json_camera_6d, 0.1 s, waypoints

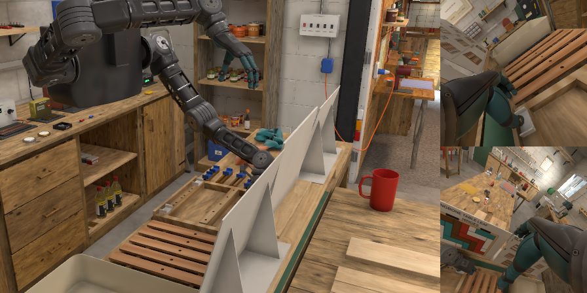R 51 -190 1281, -2 93 35, 81 22 -54, 96, tips 15 -12 123, 21 106 124, 4 106 125, -13 107 122. L 88 265 1504, -6 96 27, 41 -22 89, 50, tips 16 -14 124, 24 -79 126, 6 -79 125, -10 -41 63. Base. Camera 866, 2 -93 -35
{"right": {"position": [0.051, -0.190, 1.281], "rotation": [0.582, -0.279, 0.764, 0.813, 0.219, -0.539], "gripper": 0.096, "thumb": [0.015, -0.012, 0.123], "index": [0.021, 0.106, 0.124], "middle": [0.004, 0.106, 0.125], "ring": [-0.013, 0.107, 0.122]}, "left": {"position": [0.088, 0.265, 1.504], "rotation": [-0.910, -0.163, 0.382, 0.411, -0.219, 0.885], "gripper": 0.050, "thumb": [0.016, -0.014, 0.124], "index": [0.024, -0.079, 0.126], "middle": [0.006, -0.079, 0.125], "ring": [-0.010, -0.041, 0.063]}, "base": [0.000, 0.000, 0.000]}

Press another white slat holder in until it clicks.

{"right": {"position": [0.051, -0.190, 1.282], "rotation": [0.582, -0.280, 0.764, 0.813, 0.219, -0.539], "gripper": 0.096, "thumb": [0.015, -0.012, 0.123], "index": [0.021, 0.106, 0.124], "middle": [0.004, 0.106, 0.125], "ring": [-0.013, 0.107, 0.122]}, "left": {"position": [0.088, 0.272, 1.505], "rotation": [-0.916, -0.155, 0.370, 0.397, -0.222, 0.891], "gripper": 0.051, "thumb": [0.016, -0.015, 0.124], "index": [0.024, -0.080, 0.126], "middle": [0.006, -0.079, 0.125], "ring": [-0.010, -0.041, 0.065]}, "base": [0.000, 0.000, 0.000]}
